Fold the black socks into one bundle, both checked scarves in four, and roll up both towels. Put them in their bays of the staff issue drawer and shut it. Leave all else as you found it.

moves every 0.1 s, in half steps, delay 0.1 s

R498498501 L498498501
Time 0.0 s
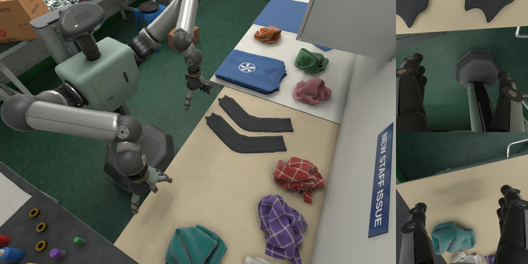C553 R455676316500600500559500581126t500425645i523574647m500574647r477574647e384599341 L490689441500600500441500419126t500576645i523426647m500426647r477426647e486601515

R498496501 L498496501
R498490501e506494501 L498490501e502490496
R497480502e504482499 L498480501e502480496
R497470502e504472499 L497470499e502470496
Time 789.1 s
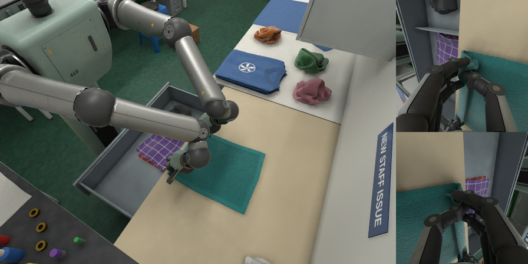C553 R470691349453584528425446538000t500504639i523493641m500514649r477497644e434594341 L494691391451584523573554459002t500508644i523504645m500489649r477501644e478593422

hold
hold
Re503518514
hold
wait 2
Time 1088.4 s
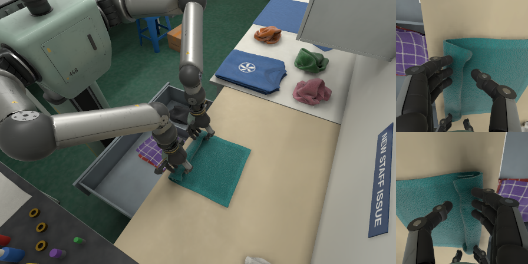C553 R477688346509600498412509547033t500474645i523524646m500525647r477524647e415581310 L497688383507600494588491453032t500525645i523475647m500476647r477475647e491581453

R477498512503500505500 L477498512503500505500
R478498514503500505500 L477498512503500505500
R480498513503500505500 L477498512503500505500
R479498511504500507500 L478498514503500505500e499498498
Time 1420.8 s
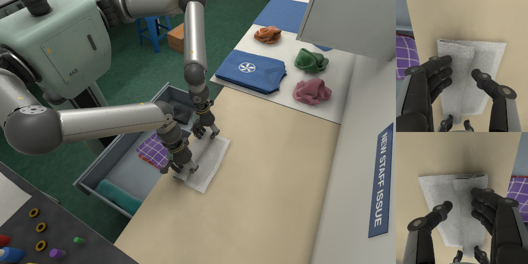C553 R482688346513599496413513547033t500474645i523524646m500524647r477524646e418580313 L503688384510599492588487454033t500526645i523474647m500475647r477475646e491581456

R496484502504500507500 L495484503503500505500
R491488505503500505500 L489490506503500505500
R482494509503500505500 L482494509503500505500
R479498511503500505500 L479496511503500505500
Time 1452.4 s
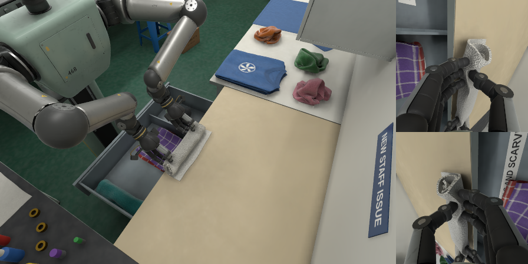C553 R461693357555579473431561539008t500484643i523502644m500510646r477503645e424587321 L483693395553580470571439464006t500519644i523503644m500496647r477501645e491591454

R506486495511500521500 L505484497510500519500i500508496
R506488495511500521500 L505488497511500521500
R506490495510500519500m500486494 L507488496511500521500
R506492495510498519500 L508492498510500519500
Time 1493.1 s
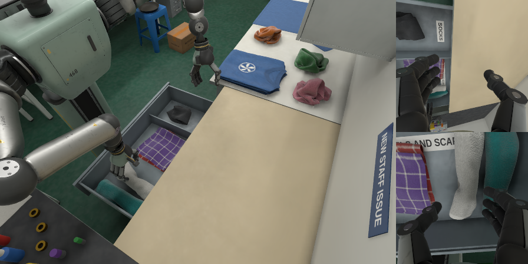C553 R417706355497600497454496411074t500454645i523545647m500545647r477545647e399600295 L505658436514594470587474459079t500549645i523453647m500453647r477452647e472580527

R480504520490500510500e556490545
R480504520490498513500e553492546
R481506518490498513500e549498548
R482506517492498511500e544498548
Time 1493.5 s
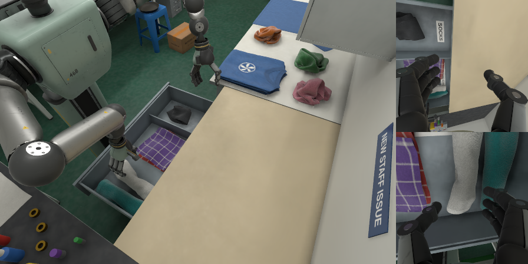C553 R413707359488599489455485412074t500454645i523545647m500545647r477545647e412599305 L505658436514594470587474459079t500549645i523453647m500453647r477452647e472580527

R482506517492498511500e541498549
R485508516489500512500e541498549
R485510516489500512500e538500549
R486508515492498511500e534500551
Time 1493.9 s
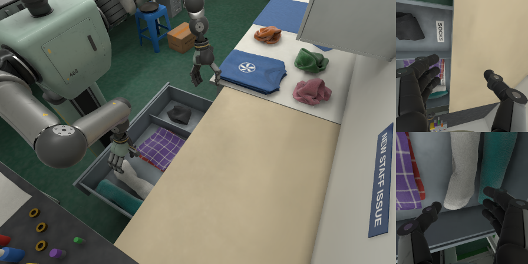C553 R409708363480596481458474413074t500454645i523545647m500545647r477545647e421599316 L505658436514594470587474459079t500549645i523453647m500453647r477452647e472580527

R486510515493498510500e529502547
R487512513494500508500e522506540
R487514513494500505500e517510531
R486518512496500505500e514516531
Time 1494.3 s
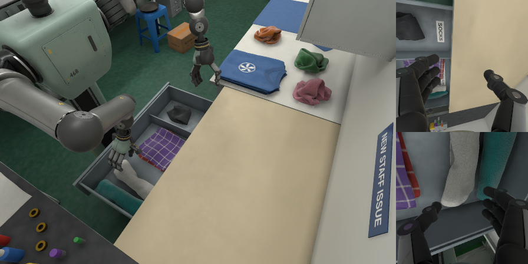C553 R407711366473593475460466415074t500454645i523545647m500545647r477545647e427599326 L505658436514594470588474459079t500549645i523453647m500453647r477452647e472580527

R489520512496500505500e511524528
R489522512494498505500
R490522510495498506500
R491522508495500506500
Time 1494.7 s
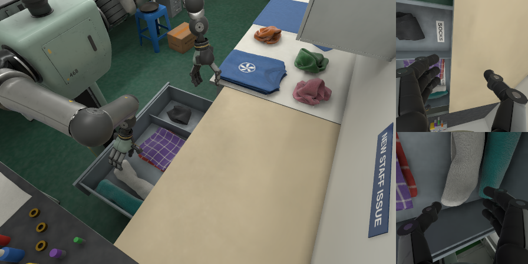C553 R405715368470591471463460416074t500454645i523545647m500545647r477545647e430604333 L505659436514594470587474459079t500549645i523453647m500453647r477452647e472580527

R492522507495500506500
R494524505495500504500
R494522501496500502500
R496520499
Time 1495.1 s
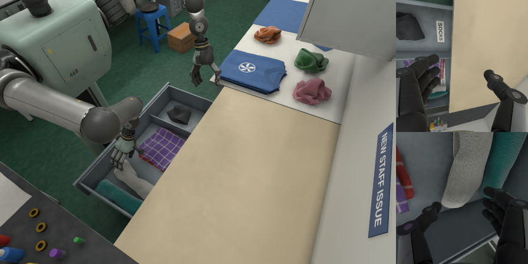C553 R403720370466588467465456418074t500454645i523545647m500545647r477545647e432610338 L505658436514594470588474459079t500549645i523453647m500453647r477452647e472580527

R496520499
R497522500
R497522500
R497520500
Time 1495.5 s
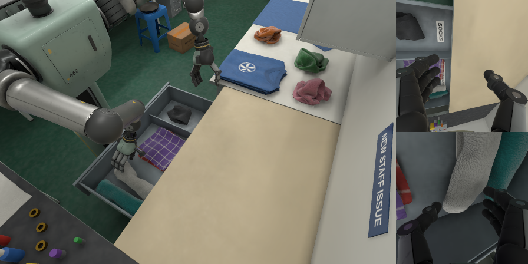C553 R403725370465588467465455418074t500454645i523545647m500545647r477545647e431613340 L505658436514594470587474459079t500549645i523453647m500453647r477452647e472580527

R497512500
hold
hold
hold
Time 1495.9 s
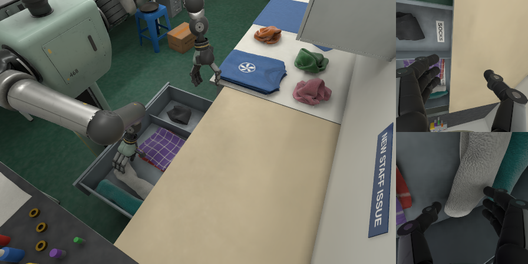C553 R403728370465588467465455418074t500454645i523545647m500545647r477545647e431616340 L505658436514594470587474459079t500549645i523453647m500453647r477452647e472580527

R496498495
R493498492
R492500491
R493500490
R493500490
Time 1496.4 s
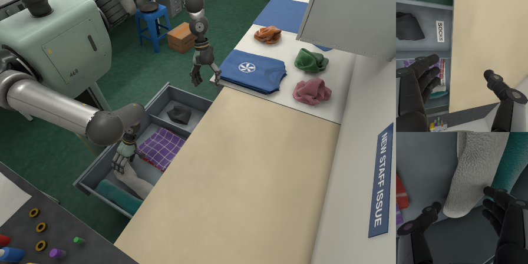C553 R402728369465588467465455418074t500454645i523545647m500545647r477545647e431615339 L505658436514594470587474459079t500549645i523453647m500453647r477452647e472580527

R493498490
R492498491
R492500491
R490500490
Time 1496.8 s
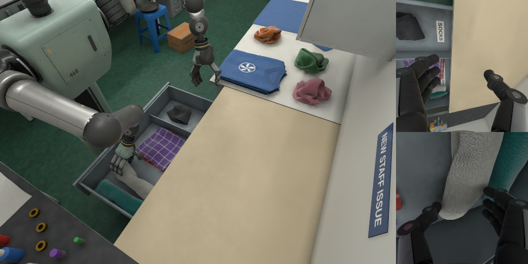C553 R401728367465588467465455418074t500454645i523545647m500545647r477545647e430615337 L505658436514594470587474459079t500549645i523453647m500453647r477452647e472580527

R491500488
R493500490
R493500490
R492500491
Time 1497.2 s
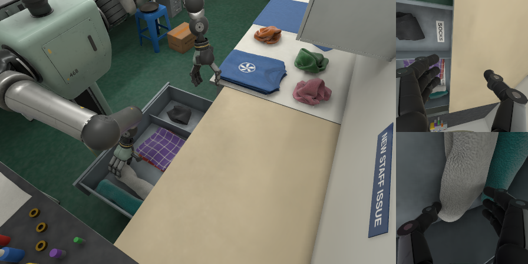C553 R399728365465588467465455418074t500454645i523545647m500545647r477545647e429615335 L505658436514594470587474459079t500549645i523453647m500453647r477452647e472580527

R493500492
R493498492
R493498490
R493500490
